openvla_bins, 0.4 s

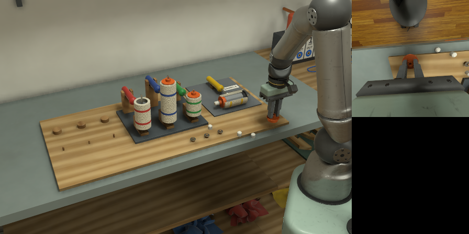R 356 -13 1420, 2 85 53, -91 24 -35, 17. Base. Camera 825, -1 -84 -54

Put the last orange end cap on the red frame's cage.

70 104 93 128 128 128 22 128 128 128
